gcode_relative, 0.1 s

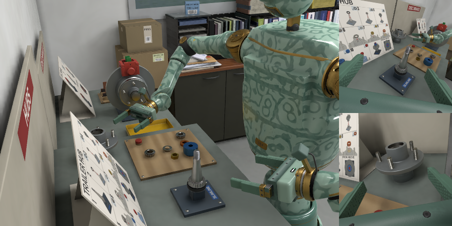R 512 -371 75, 91 38 -16, 38 -92 -1, 110. L 417 253 203, 40 -90 -18, -92 -40 0, 110. Base. Camera 862 765 664, -39 -82 -42, -90 44 -4

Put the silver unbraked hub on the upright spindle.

T1 G91 G1 X10.2 Y-7.0 Z-3.1 A0.2 B-0.8 C4.1 S109.9
